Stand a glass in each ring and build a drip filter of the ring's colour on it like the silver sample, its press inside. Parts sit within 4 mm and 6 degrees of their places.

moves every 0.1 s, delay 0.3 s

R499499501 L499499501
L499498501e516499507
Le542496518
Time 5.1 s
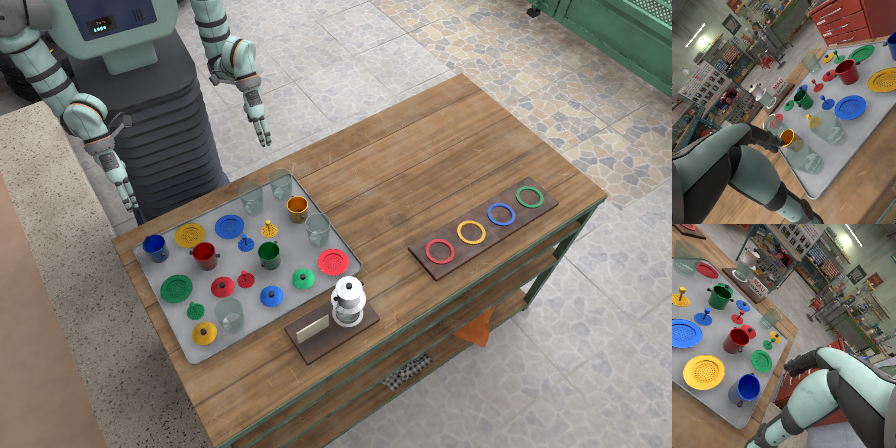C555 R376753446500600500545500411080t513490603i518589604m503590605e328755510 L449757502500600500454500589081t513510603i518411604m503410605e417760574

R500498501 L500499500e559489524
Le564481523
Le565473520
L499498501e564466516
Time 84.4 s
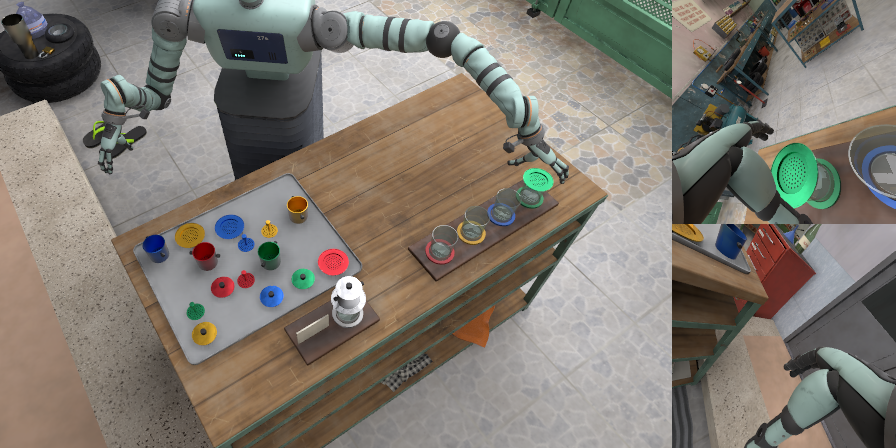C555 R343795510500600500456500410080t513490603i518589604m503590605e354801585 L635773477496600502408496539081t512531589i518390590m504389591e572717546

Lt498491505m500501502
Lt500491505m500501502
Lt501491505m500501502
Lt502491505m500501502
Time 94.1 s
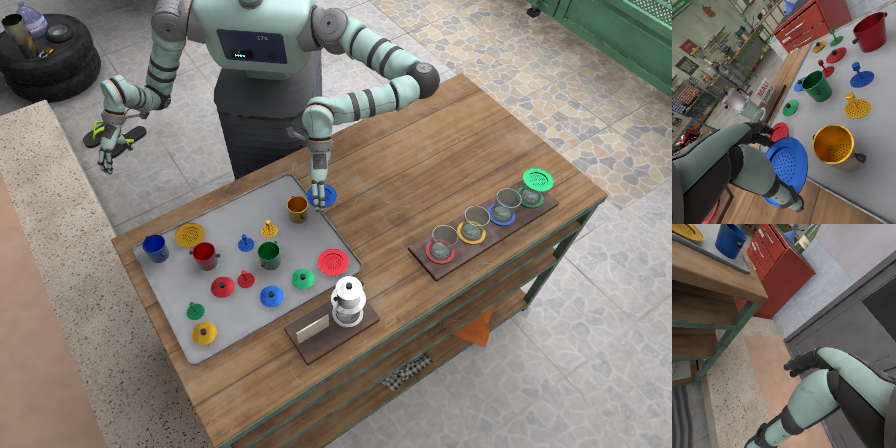C555 R342795510500600500456500410080t513490603i518589604m503590605e354801585 L493778468499600503491497600080t503487606i518390590m503399604e559728522

L565493502500485499500
L564493501500486499500
L563493500500486499500
L564493498500486500500
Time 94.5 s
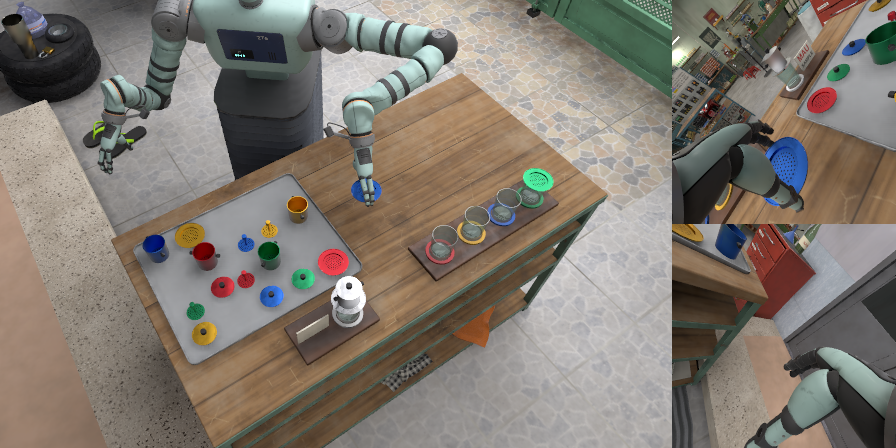C555 R342795510500600500456500410080t513490603i518589604m503590605e354801585 L522776470498600503469497595080t503487606i518390590m503399604e570717541

L564493497500486500500
L564494496500486499500
L563493495500486499500
L563493494500486499500
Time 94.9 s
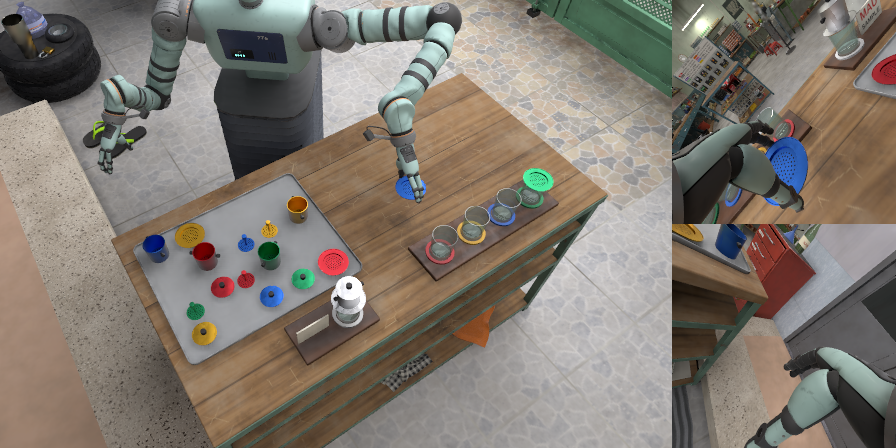C555 R342795510500600500456500410080t513490603i518589604m503590605e354801585 L550773469497600503450496586080t503487606i518390590m503399604e572707553

L563494494500486499500
L563494493500486499500
L561495493500486499500
L552498494499488499500
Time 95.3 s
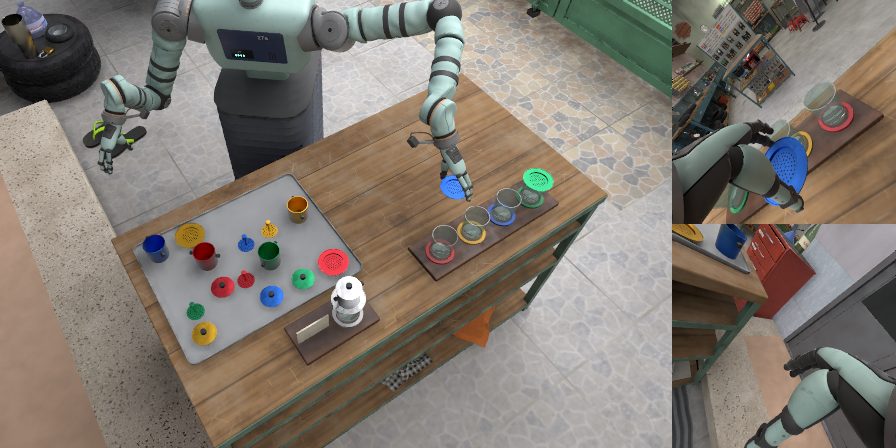C555 R343795510500600500456500410080t513490603i518589604m503590605e354801585 L579771467497600503433496574080t503487606i518390590m503399604e572706555

L540501495499491498500e498516481
L523502497500494498500e497510485
L508502499
L501501500
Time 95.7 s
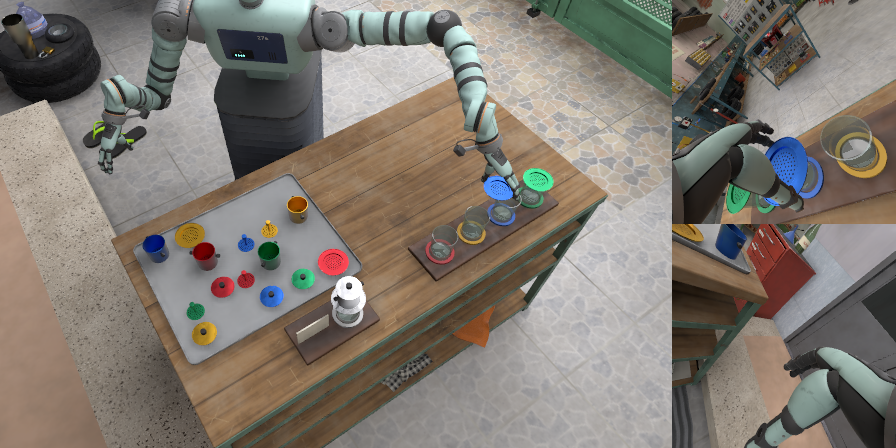C555 R343795510500600500456500410080t513490603i518589604m503590605e354801585 L605769463496600502419495559080t503487606i518390590m503399604e572713549

hold
hold
hold
hold
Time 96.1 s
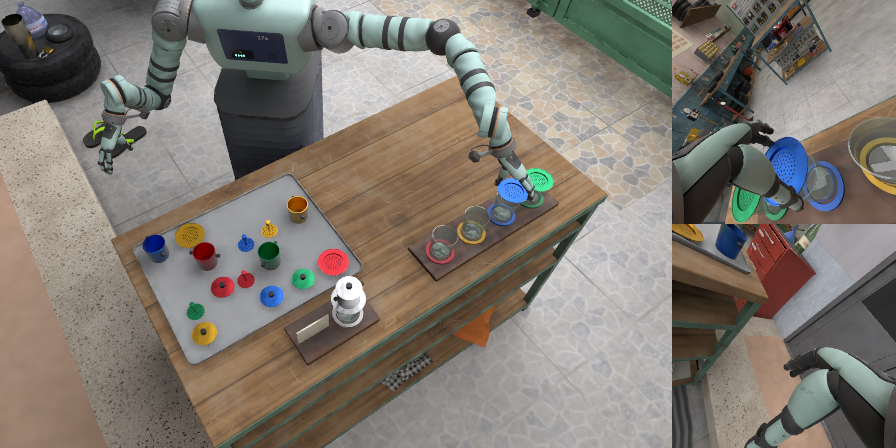C555 R343795510500600500456500410080t513490603i518589604m503590605e354801585 L612771462497600502416496554080t503487606i518390590m503399604e571715545

L498498501
L497497501
L497497501
hold
hold
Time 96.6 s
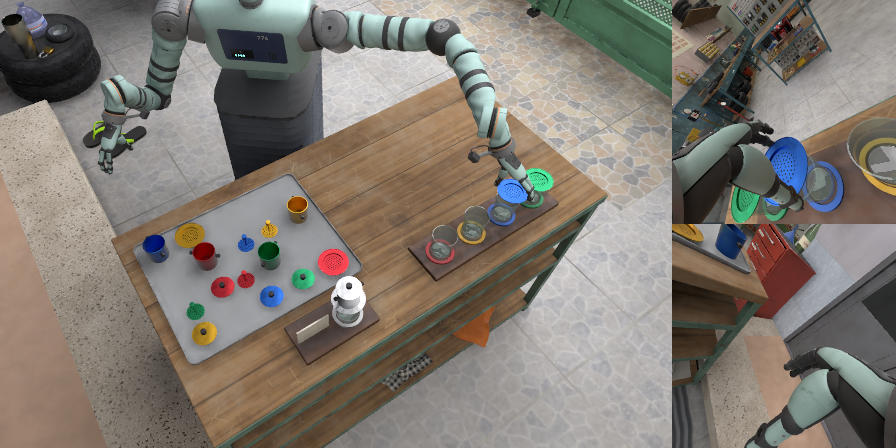C555 R343795510500600500456500410080t513490603i518589604m503590605e354801585 L612771462497600502416497554080t503487606i518390590m503399604e571715545

L499500502
L499502502
L499505502
L499508502
L499508502
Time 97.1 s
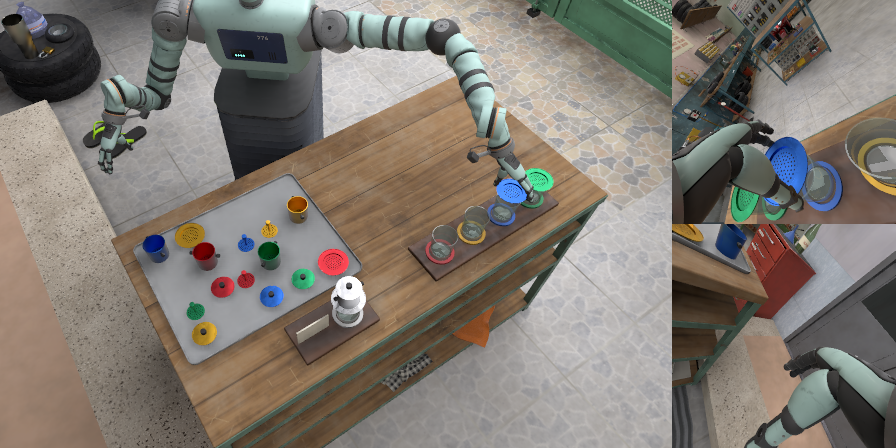C555 R343795510500600500456500410080t513490603i518589604m503590605e354801585 L611771462497600502416497555080t503487606i518390590m503399604e571715546

L499507502
L499506501
L499505501
L499503501
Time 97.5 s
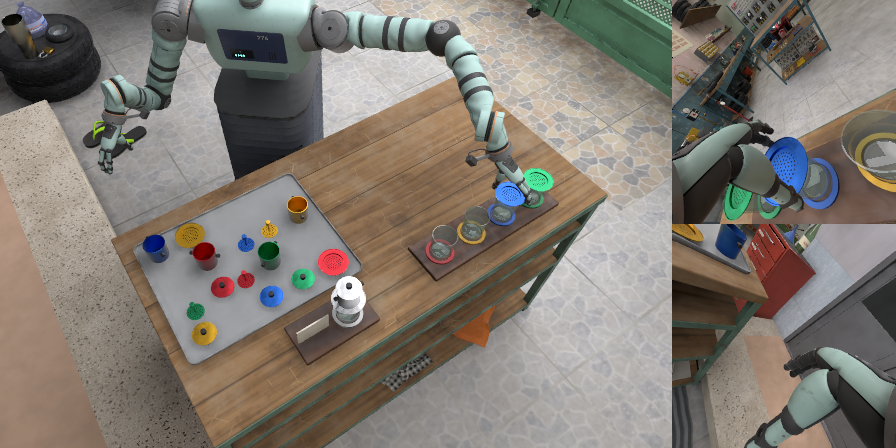C555 R343795510500600500456500410080t513490603i518589604m503590605e354801585 L611775463497600502416497554080t503487606i518390590m503399604e572716546

L499501501
hold
hold
Lt500495500m500505502
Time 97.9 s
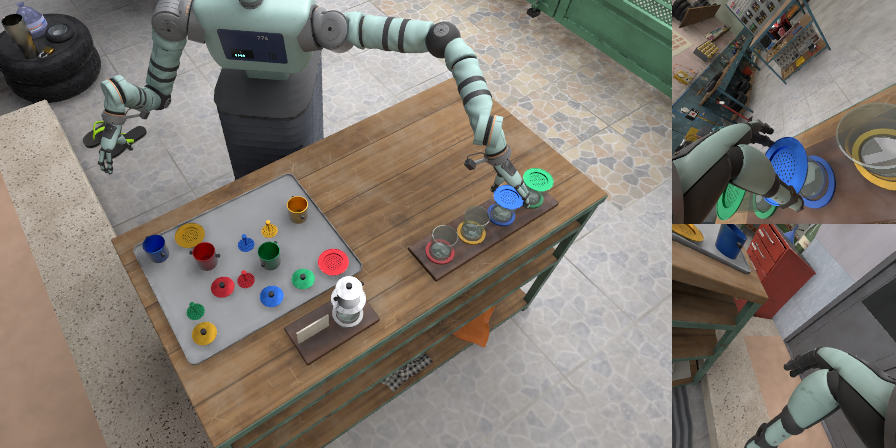C555 R343795510500600500456500410080t513490603i518589604m503590605e354801585 L611778463497600502416497554080t503487606i518390590m503399604e572717545

Lt500498500m500502501
Lt500501500m500499500
Lt500501500m500499499
L499496501t500502500m500498499
L499493501t500502500m500498498
L499489501t501508498m500495495
L499487502t503522495m500496493
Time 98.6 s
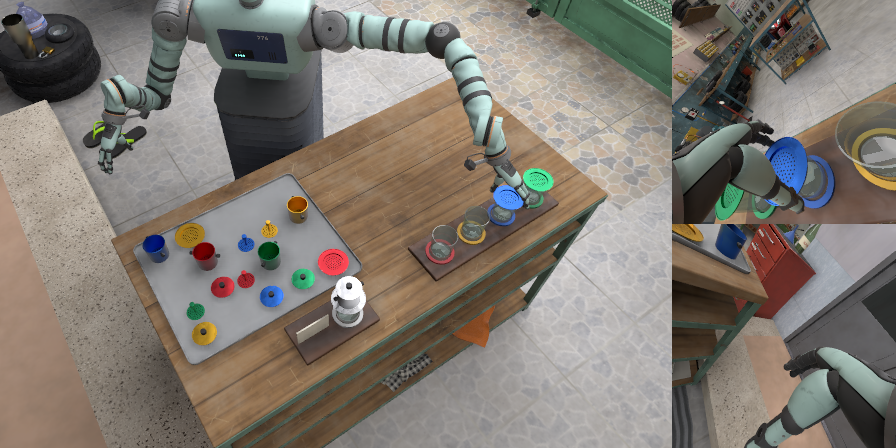C555 R343795510500600500456500410080t513490603i518589604m503590605e354801585 L611778463497600502416497554081t503488606i518390590m503397603e572717545

L499489502t503533488m500492489
L500492501t506532486
L500495501t506521489m500497495
L499497501t505511492
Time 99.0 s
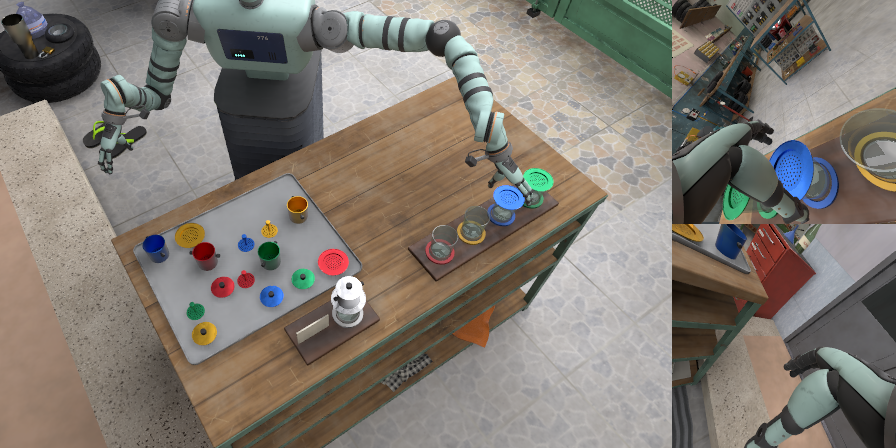C555 R343795510500600500456500410080t513490603i518589604m503590605e354801585 L611775463497600502416497554081t505502604i518390590m503393598e572716546

hold
Lt502502497
hold
Lt501501499
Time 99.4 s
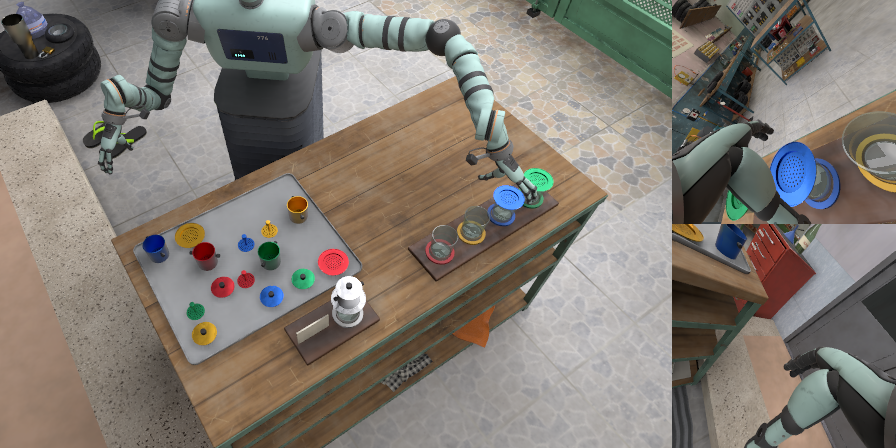C555 R343795510500600500456500410080t513490603i518589604m503590605e354801585 L611774463497600502416497555081t511529591i518390590m503389591e572716546

Lt500497503m500501502
Lt500493506
Lt498493506
Lt498494505m500501502
Lt498492505m500501502
Lt498491505
Lt499491505m500501502
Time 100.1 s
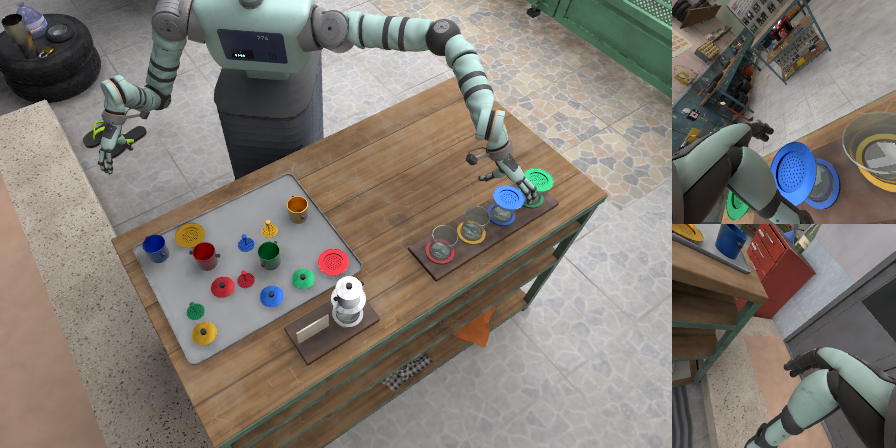C555 R343795510500600500456500410080t513490603i518589604m503590605e354801585 L611774463497600502416497554081t513526594i518390590m503390593e572716546

Lt500491504m500501502
Lt500491504m500501502
Lt499491504m500501502
Lt499492503m500501502
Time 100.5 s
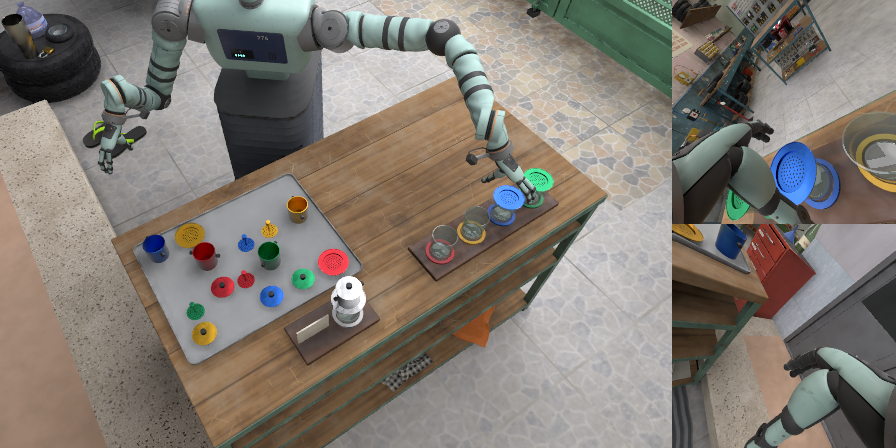C555 R343795510500600500456500410080t513490603i518589604m503590605e354801585 L611774463497600502416497554081t510516600i518390590m503391595e572716546

Lt496492502m500502502
Lt494492501
L498496501m500502502
L496494500500501500500t497496500
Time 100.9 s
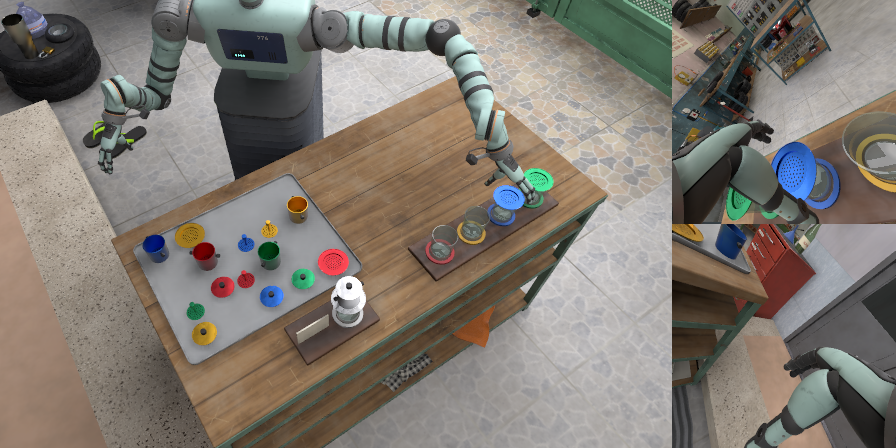C555 R343795510500600500456500410080t513490603i518589604m503590605e354801585 L611774463497600502416497554081t509505604i518390590m503392597e572716546

L487493497500504500500t499499500m500502502
L473492493500508500500
L458494489500513500500m500502502
L445497485500517500500t500501500
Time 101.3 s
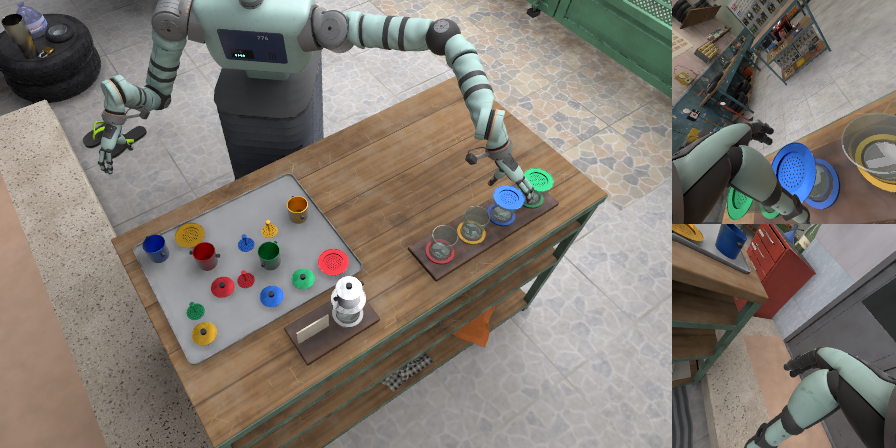C555 R343795510500600500456500410080t513490603i518589604m503590605e354801585 L611773463497600502417497555081t504498605i518390590m503394600e571715546

L439499483500518501500m500500501
L437501483500519501500m500499500
L436501483500520501500m500498500
L437501483500520501500m500498499
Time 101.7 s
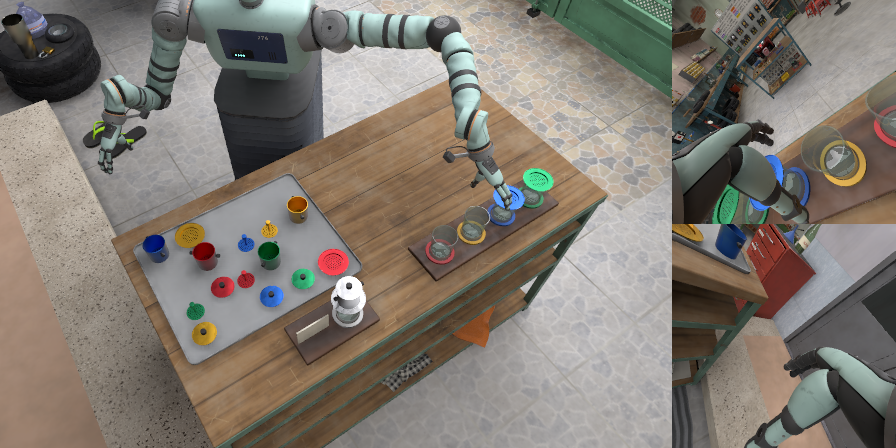C555 R343795510500600500456500410080t513490603i518589604m503590605e354801585 L594771457498600502428497569081t503498605i518390590m503396602e571714547

L437503482500520501500
L438506483500519500500
L438509483499519500500e488516473
L439514483499519501500e485518471
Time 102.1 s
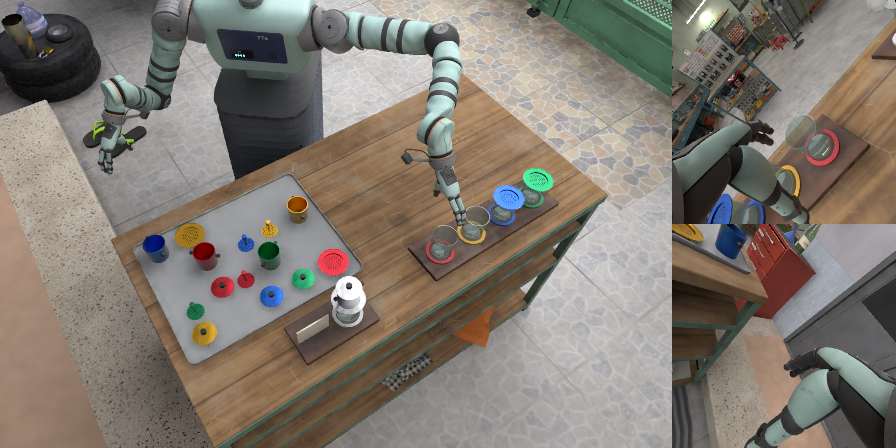C555 R343795510500600500456500410080t513490603i518589604m503590605e354801585 L566772449499600503451497587081t503499605i518390590m503394602e570717542

L440517484500519501500e482519470
L441518484500518501500e479522470
L441518484499518500500
L441518484499518500500
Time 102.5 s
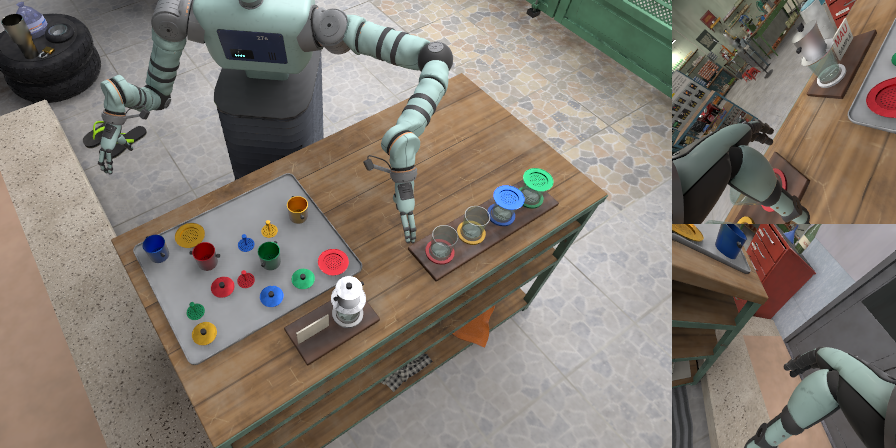C555 R342795510500600500456500410080t513490603i518589604m503590605e354801585 L539777441500600503479497598081t503499605i518390590m503393601e565724531

L446518485500517500500
L455518488500514501500
L469515492499510501500
L485510497
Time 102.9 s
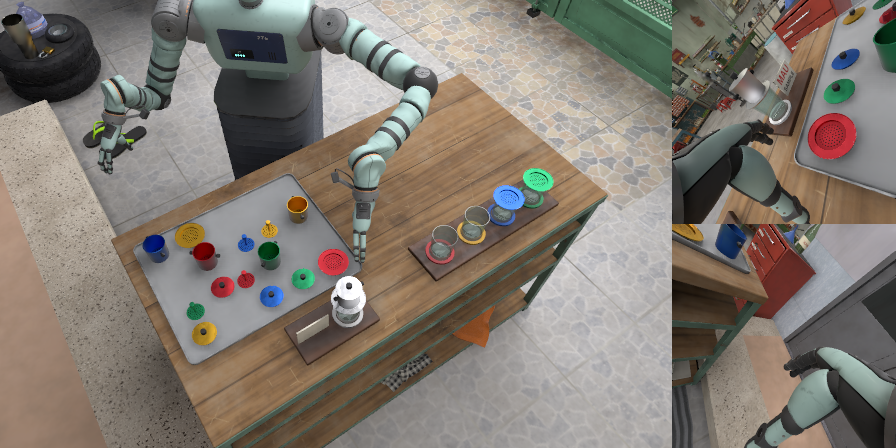C555 R342795510500600500456500410080t513490603i518589604m503590605e354801585 L513786434501600504507496600081t503499605i518390590m503393601e555733518

L495504500499501500500
L499500501
hold
hold
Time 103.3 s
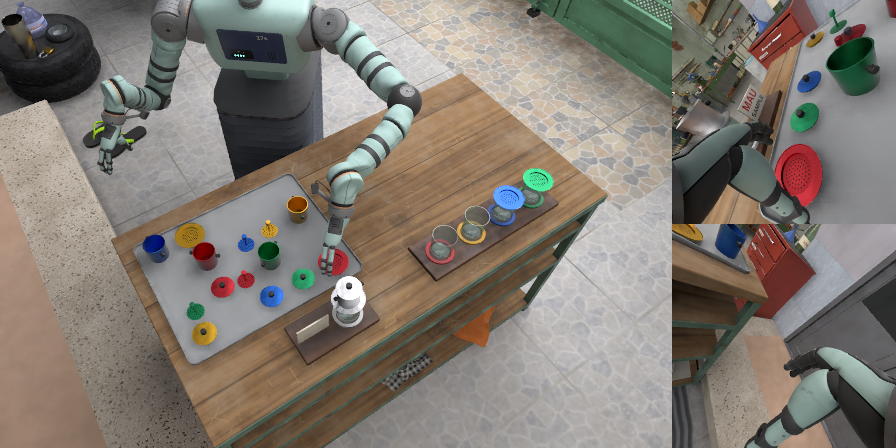C555 R342795510500600500456500410080t513490603i518589604m503590605e354801585 L499793429501600504522496598081t503499605i518390590m503393601e546740511

hold
hold
L501498501
L502498501
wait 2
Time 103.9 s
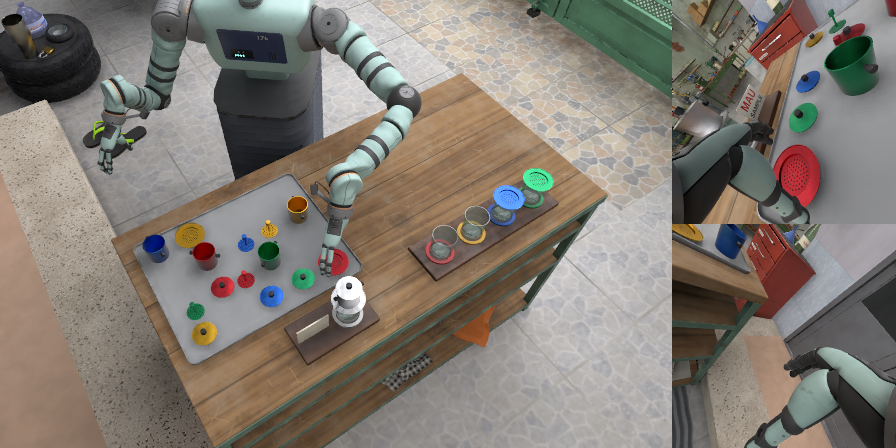C555 R342795510500600500456500410080t513490603i518589604m503590605e354801585 L498794429501600503522497598081t503499605i518390590m503393601e546740511

hold
L500500501
L499502501
L498504501
L498507501
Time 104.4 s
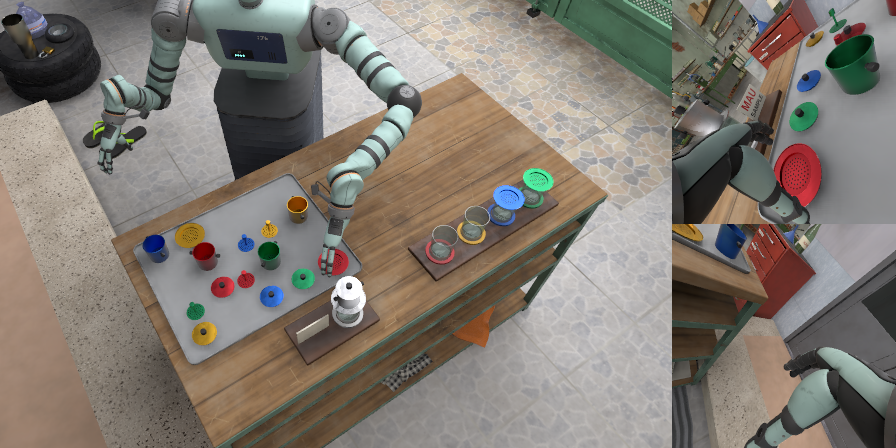C555 R342795510500600500456500410080t513490603i518589604m503590605e354801585 L499794429501600503522497598081t503499605i518390590m503393601e546740511

L499509501
L500509501
L500506501
L500503501
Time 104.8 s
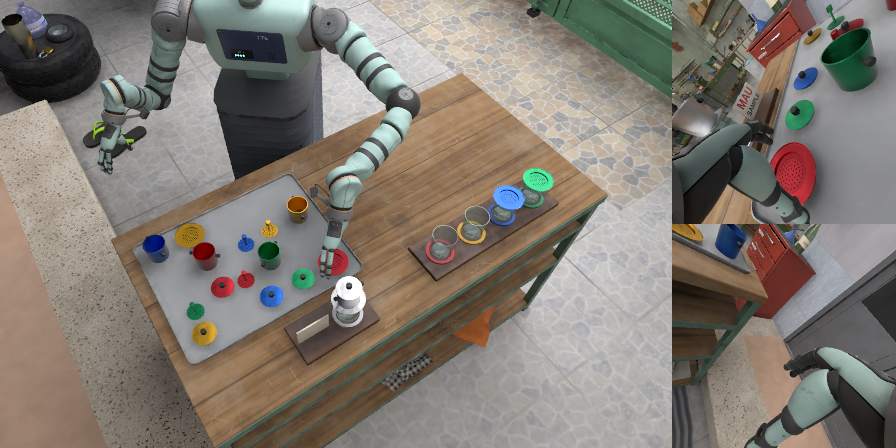C555 R342795510500600500456500410080t513490603i518589604m503590605e354801585 L498797429501600503522497598081t503499605i518390590m503393601e546742511

hold
hold
hold
Lt500501500m500505502
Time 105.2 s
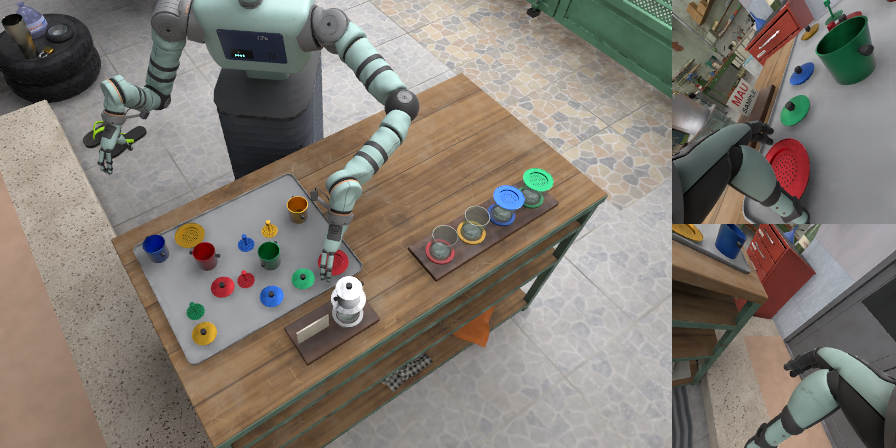C555 R342795510500600500456500410080t513490603i518589604m503590605e354801585 L498800429501600503522497598081t503499605i518390590m503393601e545743511

hold
Lt500492501m500505502
Lt501490501m500505502
Lt501490501m500505502
Lt501490501m500505502
L500499501t500491501m500505502
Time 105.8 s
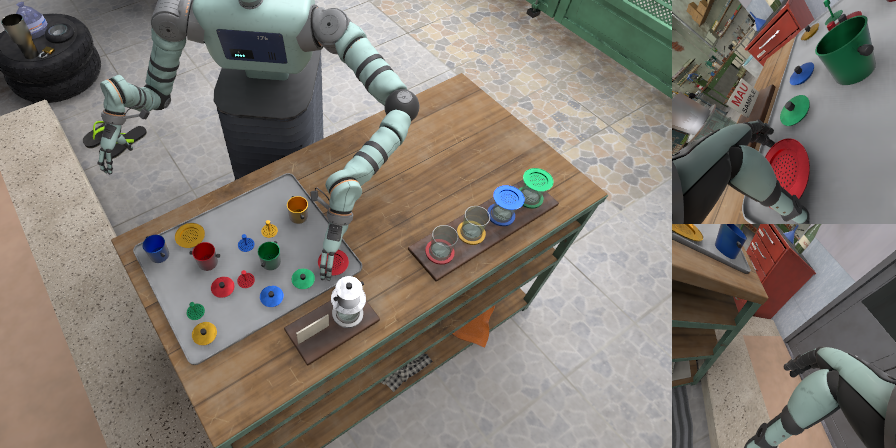C555 R342795510500600500456500410080t513490603i518589604m503590605e354801585 L498800429501600503522497598081t503496606i518390590m503399603e545743511

Lt500492500
hold
Lt500494500m500506502
hold
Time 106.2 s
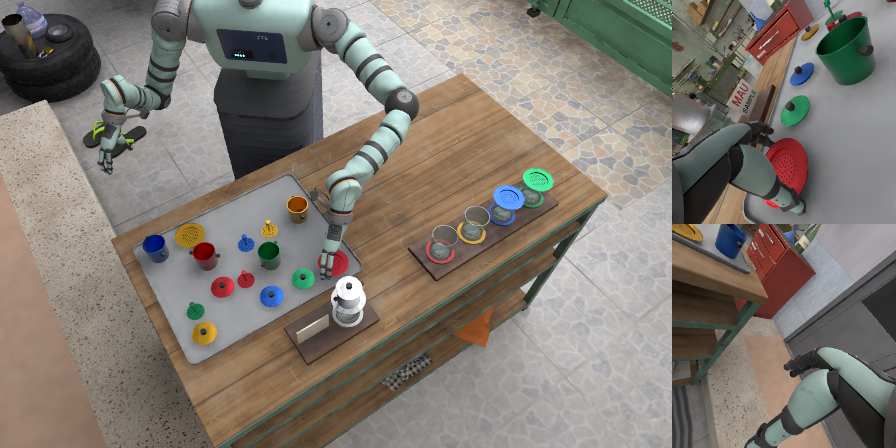C555 R342795510500600500456500410080t513490603i518589604m503590605e354801585 L498800429501600503522497598081t504490606i518390590m503400604e545743511

hold
L500498501
L500496501
L501490501
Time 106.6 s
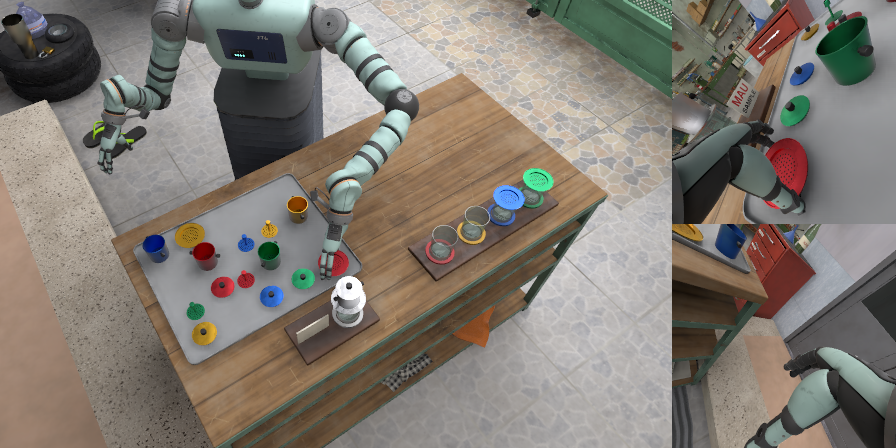C555 R342795510500600500456500410080t513490603i518589604m503590605e354801585 L498800429501600503522497598081t504490606i518390590m503400604e545743511

L504483501
L513475502500496500500
L524469503500492500500
L536464504500488500500
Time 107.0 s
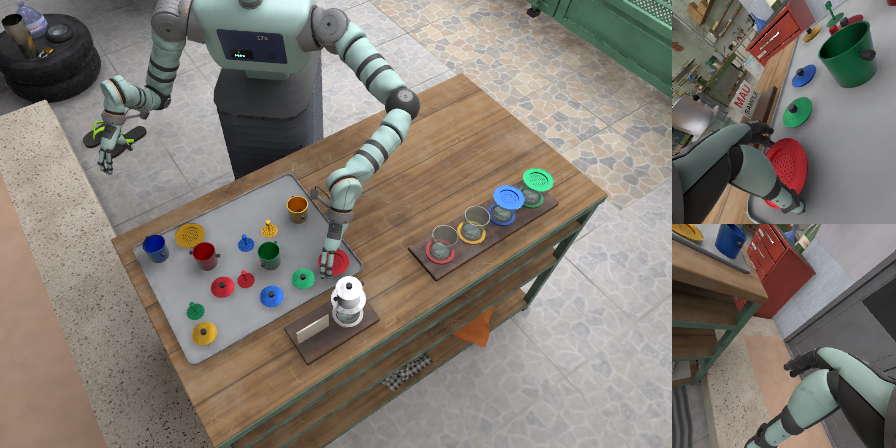C555 R342795510500600500456500410080t513490603i518589604m503590605e354801585 L499797429501600503522497598081t504489606i518390590m503400604e546743511

L546462504500485500500
L553466505501483500500
L557472505501481500500e516479516
L559479505500480500500
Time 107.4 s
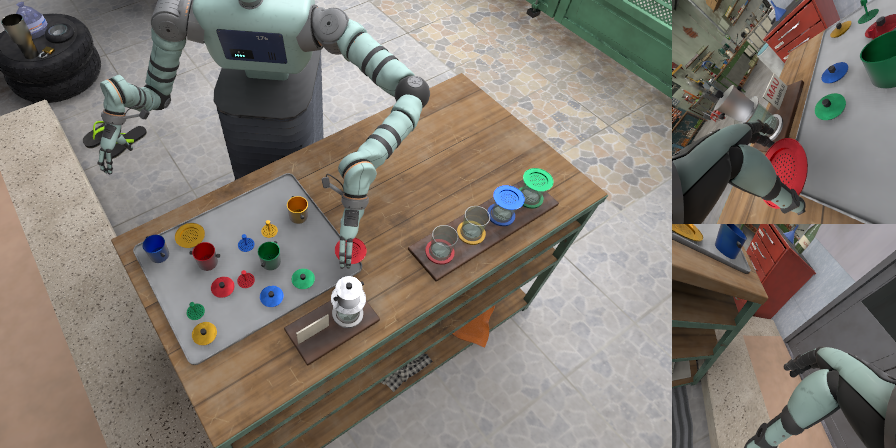C555 R342795510500600500456500410080t513490603i518589604m503590605e354801585 L511784430500600503508497600081t504489606i518390590m503400604e551735514

L562485505500479499500
L563487506500479499500
L561489506500480500500
L552493505500483500500
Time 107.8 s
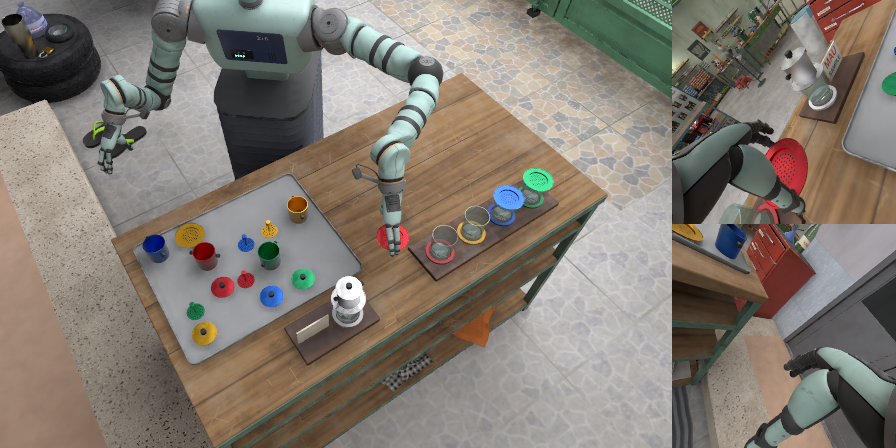C555 R342795510500600500456500410080t513490603i518589604m503590605e354801585 L537773432499600503479497598081t504489606i518390590m503400604e559726522

L541497504500486499500
L525500502500491499500
L510501502500496499500
L502500502
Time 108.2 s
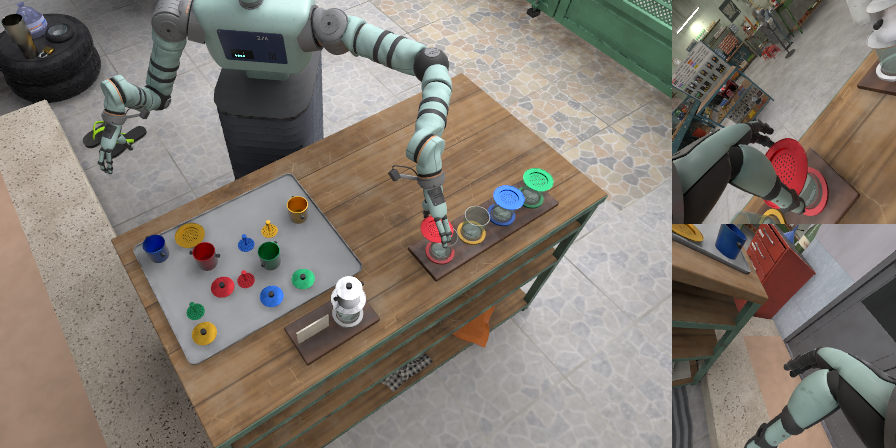C555 R343795510500600500456500410080t513490603i518589604m503590605e354801585 L562770434497600503452496588081t504489606i518390590m503400604e563723527

hold
L499498501
hold
hold
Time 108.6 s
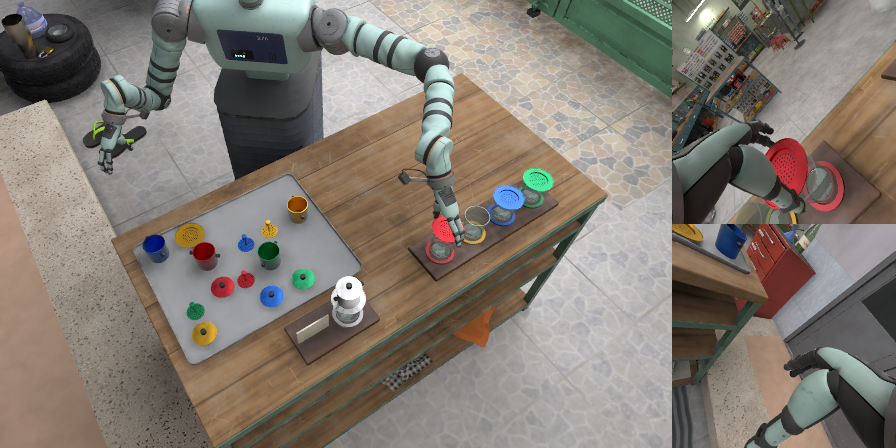C555 R343795510500600500456500410080t513490603i518589604m503590605e354801585 L567771434498600503447496585081t504489606i518390590m503400604e563724527

hold
L498498501
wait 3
L499500501
L499503501
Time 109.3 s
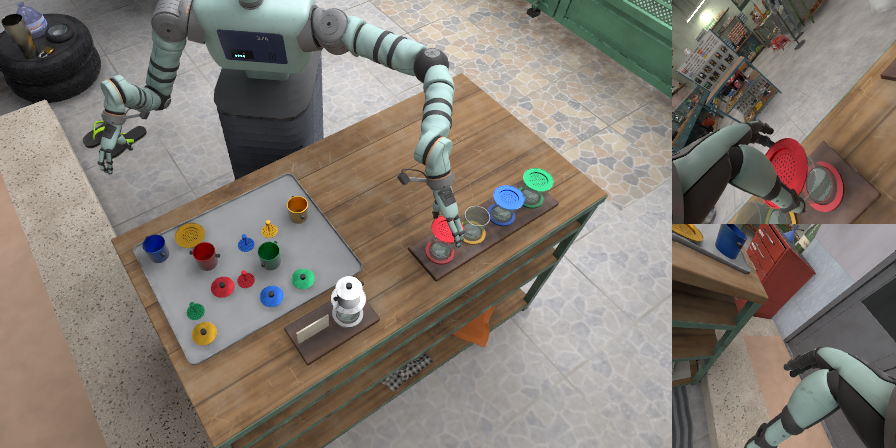C555 R343795510500600500456500410080t513490603i518589604m503590605e354801585 L566771434498600503447496585081t504489606i518390590m503400604e563724527

L498507502
L498511502
L499511501
L499509501
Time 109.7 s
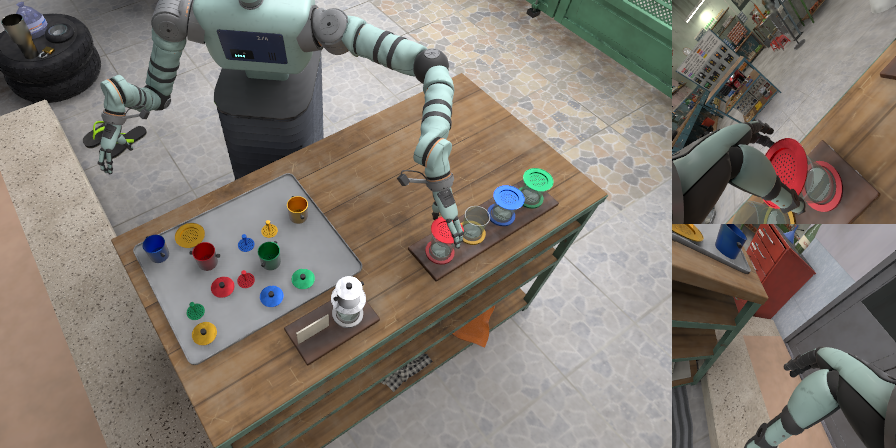C555 R343795510500600500456500410080t513490603i518589604m503590605e354801585 L566773434498600503447496585081t504489606i518390590m503400604e563724527

L499505501
L499502502
hold
hold
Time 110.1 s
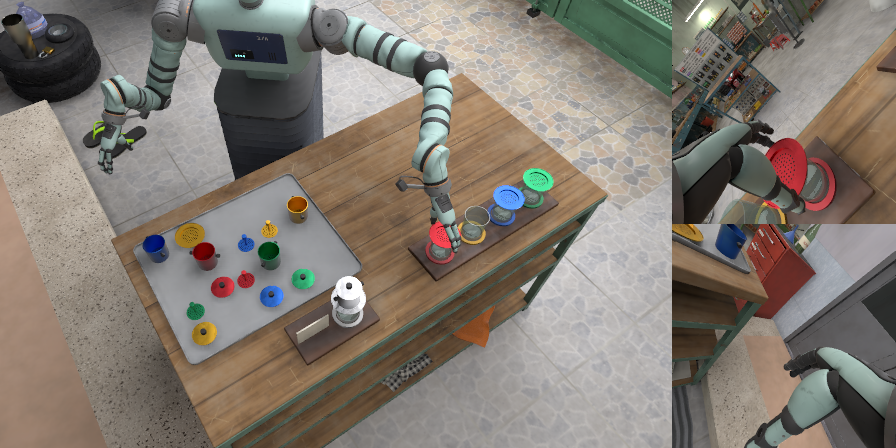C555 R343795510500600500456500410080t513490603i518589604m503590605e354801585 L566778434498600503447496585081t504489606i518390590m503400604e563726527

hold
Lt500497500m500503501
Lt500499500m500500501
Lt500501500m500499499
Lt500502500m500499499
L500496501t500502500m500498498
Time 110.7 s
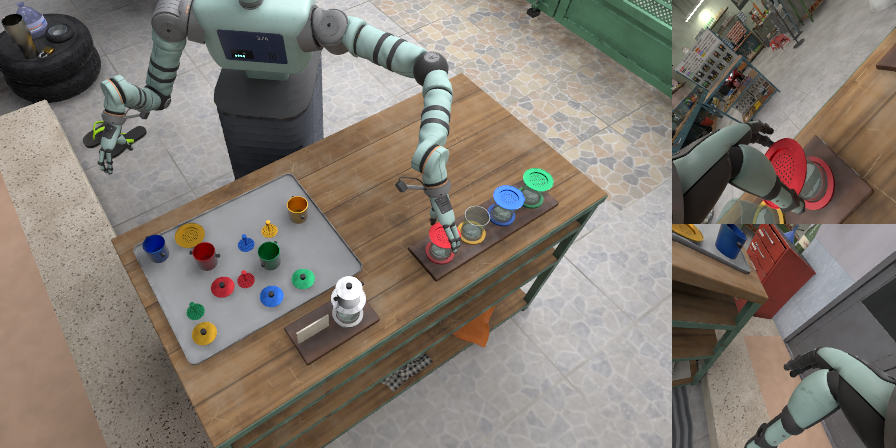C555 R343795510500600500456500410080t513490603i518589604m503590605e354801585 L566778434498600503447496585081t504489606i518390590m503400604e563727527

L500494501t500503500m500497498
L499490501t502516496m500493493
L499486501t505527492m500491490
L499488501t505532486m500494492
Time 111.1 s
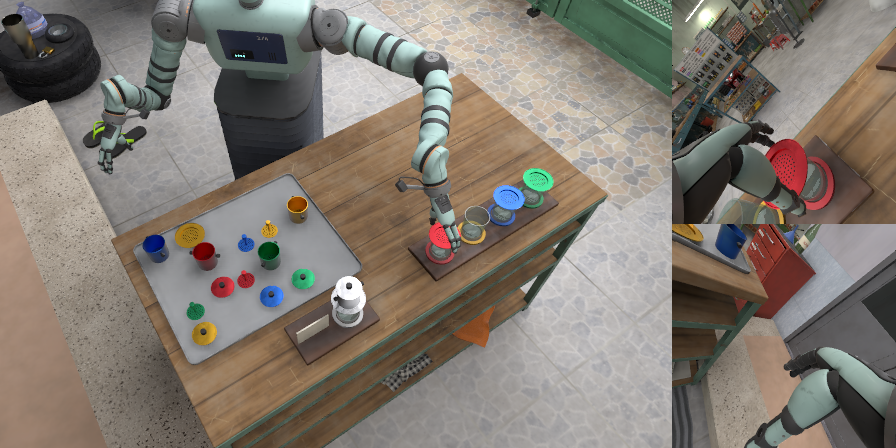C555 R343795510500600500456500410080t513490603i518589604m503590605e354801585 L566778434498600503447496585081t504491606i518390590m503398603e563726527

L499492501t505524488m500496494
Lt504514490
Lt504506495
Lm500500499
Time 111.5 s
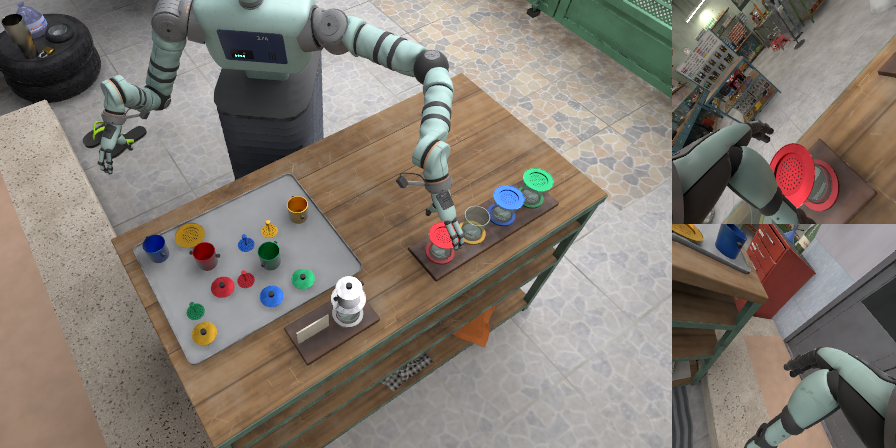C555 R342795510500600500456500410080t513490603i518589604m503590605e354801585 L566774434498600503447496585081t508516600i518390590m503390594e563725527

Lt501502498
Lt500498503m500501502
Lt500495505
Lt498492506
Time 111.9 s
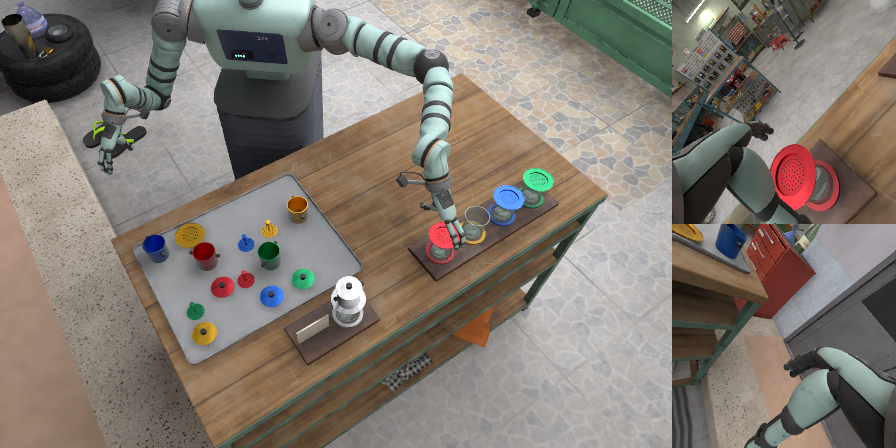C555 R343795510500600500456500410080t513490603i518589604m503590605e354801585 L566773434498600503447496585081t513530590i518390590m503389591e563725527

Lt496494504m500501502
Lt497491505m500501502
Lt499491505
Lt500491505m500501502
Lt500491504m500501502
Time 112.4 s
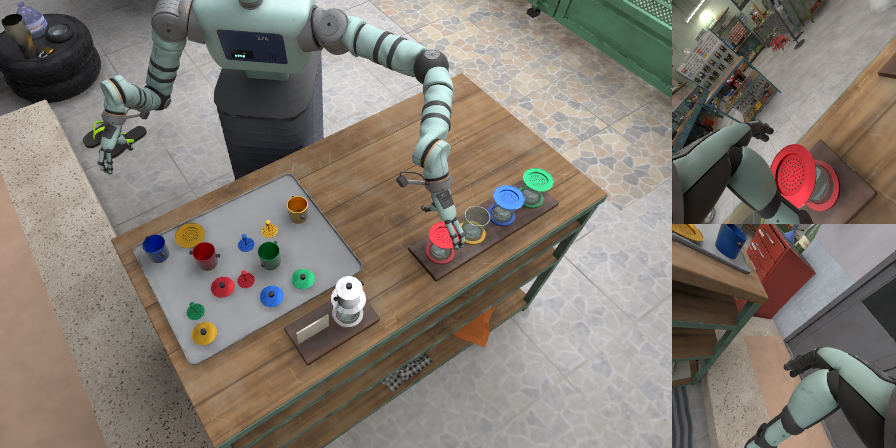C555 R343795510500600500456500410080t513490603i518589604m503590605e354801585 L566774434498600503447496585081t511524596i518390590m503390593e563725527

Lt499491504
Lt499490503m500501502
Lt498491503m500501502
Lt496492502m500502502
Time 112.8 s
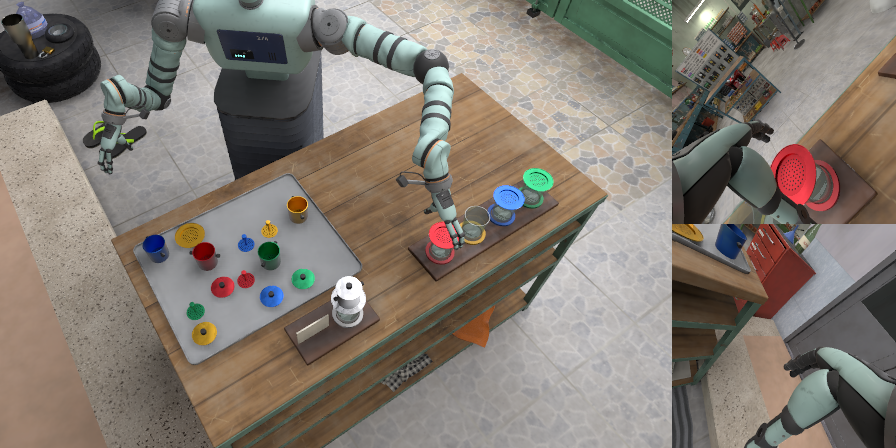C555 R343795510500600500456500410080t513490603i518589604m503590605e354801585 L566774434498600503447496585081t509513601i518390590m503391595e563725527

hold
L499497501t496497500m500502502
L497495501t498497500
L493494502500502500500m500502502
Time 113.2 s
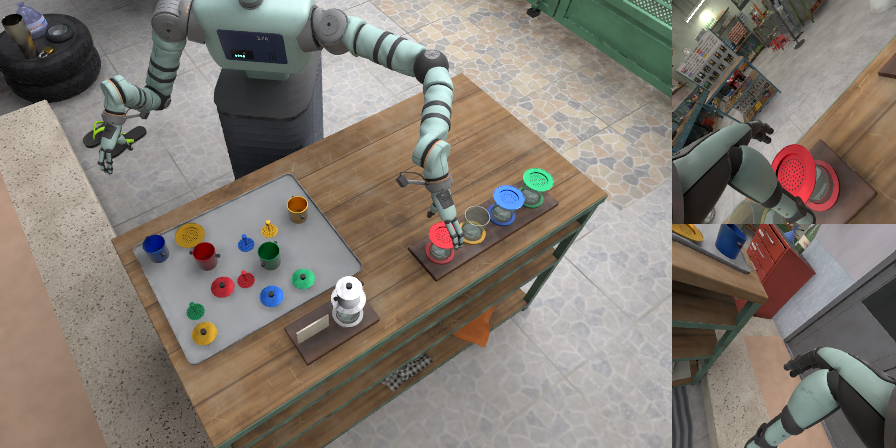C555 R343795510500600500456500410080t513490603i518589604m503590605e354801585 L566774434498600503447496585081t507502605i518390590m503392598e563725527

L480493504500506500500t500499500
L464494505500511500500m500502502
L450497506500515500500t500501500e498498497
L440500507500517500500e496499495
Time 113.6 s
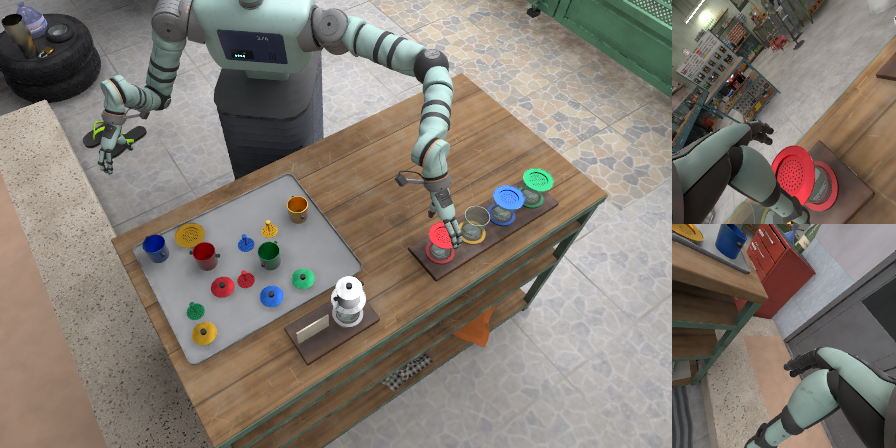C555 R343795510500600500456500410080t513490603i518589604m503590605e354801585 L564773434498600503448496585081t504498605i518390590m503394600e563724527

L435502507500519500500m500499500e494502492
L434503508500520501500
L434503507500520501500
L434502507500519501500m500499500
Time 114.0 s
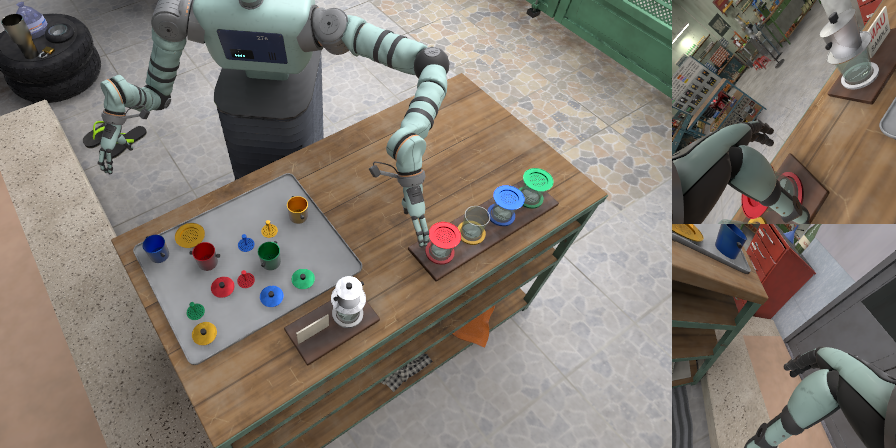C555 R342795510500600500456500410080t513490603i518589604m503590605e354801585 L544772436500600503467497594081t504499605i518390590m503396602e563723527

L434503508501519501500m500499500
L434503508501520500500
L435503507500520500500
L435503507500519501500
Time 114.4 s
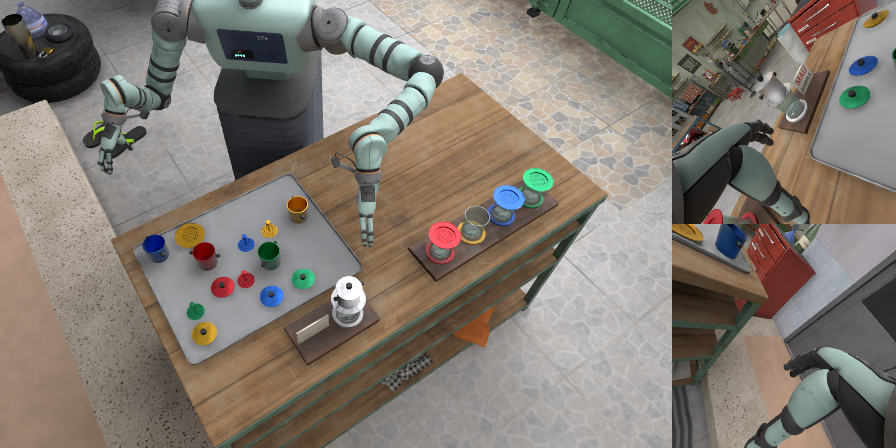C555 R342795510500600500456500410080t513490603i518589604m503590605e354801585 L515774439500600503496497600081t504499605i518390590m503394601e559726521

L435502508500519501500
L435503508500519501500
L436503508500519501500
L436503507499519500500
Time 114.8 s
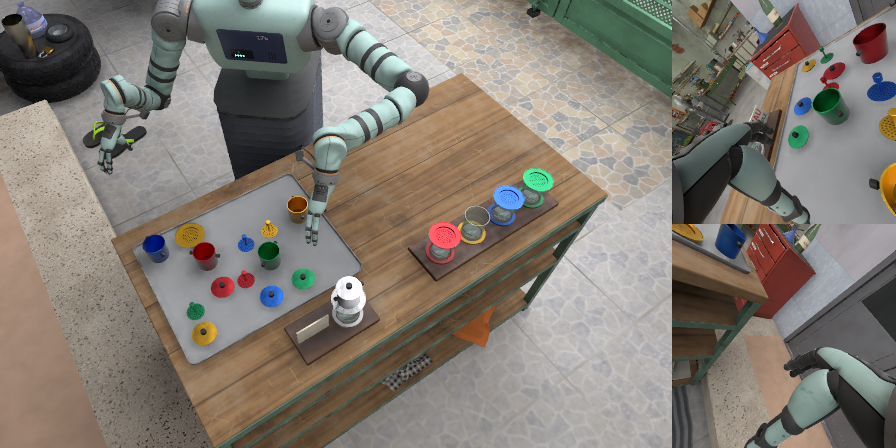C555 R342795510500600500456500410080t513490603i518589604m503590605e354801585 L486776442501600504525496597081t504499605i518390590m503394601e548731512

L436502507499520500500
L436502508500519501500e453506484
L436503508500519501500
L436503507499519501500
